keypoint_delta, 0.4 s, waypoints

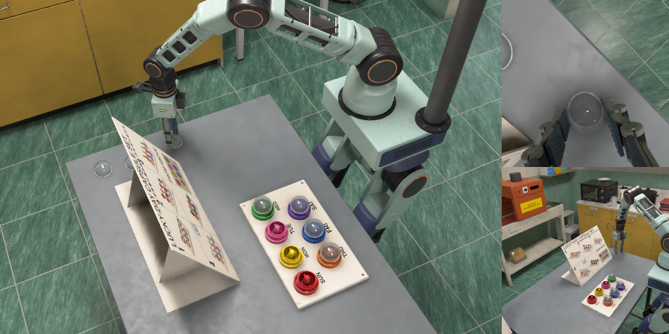R -232 1327 1180, 1 100 -1, 8 0 100, 43. Base. Camera 2160, 0 78 62, 100 0 0

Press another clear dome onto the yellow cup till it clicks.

R506468492501500509499500493 B500500500
